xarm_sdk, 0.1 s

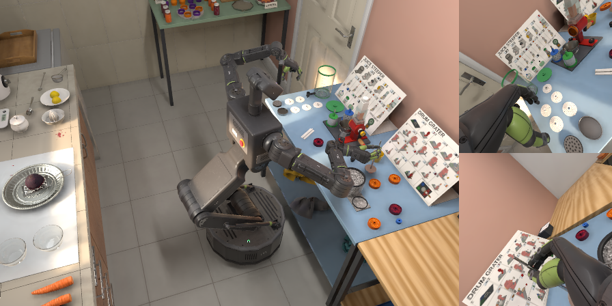R 529 -368 185, 100 -6 0, -6 -100 0, 4, tips 15 36 124, 23 55 126, 6 56 125, -10 42 58, -22 41 52. L 452 310 206, 0 1 -100, -92 39 0, 71, tips 15 -4 125, 23 -90 125, 6 -90 125, -10 -40 66, -21 -39 60. Base. Camera -753 -1244 1569, 32 62 -72, 89 -45 0
right.set_servo_cartesian([528.9, -367.9, 185.3, -144.0, -89.9, -39.5])
right.set_gripper_position(35)
right.move_thumb(14.8, 36.0, 124.1)
right.move_index(23.4, 54.5, 125.7)
right.move_middle(6.2, 55.5, 125.3)
right.move_ring(-10.3, 42.1, 57.7)
right.move_little(-21.8, 41.4, 52.5)
left.set_servo_cartesian([451.5, 309.9, 206.3, 180.0, 0.6, -113.1])
left.set_gripper_position(626)
left.move_thumb(15.2, -3.8, 124.5)
left.move_index(23.4, -89.5, 125.4)
left.move_middle(6.5, -89.5, 125.2)
left.move_ring(-9.8, -40.4, 66.3)
left.move_little(-21.1, -38.9, 59.7)
base.move(0.0, 0.0, 0.0)

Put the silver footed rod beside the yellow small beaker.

right.set_servo_cartesian([535.7, -338.5, 175.7, -166.4, -89.9, -16.0])
right.set_gripper_position(5)
right.move_thumb(16.7, 44.1, 122.1)
right.move_index(22.7, 50.0, 123.7)
right.move_middle(5.8, 52.0, 123.4)
right.move_ring(-10.4, 42.4, 57.5)
right.move_little(-21.4, 41.4, 52.5)
left.set_servo_cartesian([451.6, 310.1, 206.2, 180.1, 0.7, -113.1])
left.set_gripper_position(628)
left.move_thumb(14.8, -3.3, 124.5)
left.move_index(23.8, -90.3, 125.2)
left.move_middle(6.4, -89.6, 125.2)
left.move_ring(-9.9, -40.5, 65.7)
left.move_little(-20.7, -38.8, 59.7)
